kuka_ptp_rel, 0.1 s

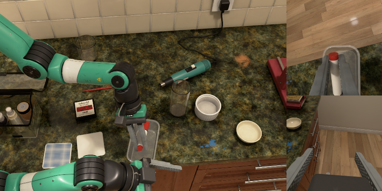R joints 0 13 100 0 -55 0, 535 -200 1111, 84 0 -54, 0 -100 0, 80. L joints -18 33 64 -158 80 -85, 452 -37 1017, 17 -44 -88, -95 15 -26, 16. Torso joints 555. Base. Camera 422 -465 1896, 5 57 -82, 100 -9 0

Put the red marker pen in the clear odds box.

L: PTP_REL {A1 -0.01, A2 0.46, A3 -3.28, A4 0.33, A5 -2.62, A6 -1.12}
L: GRIP(0.5)
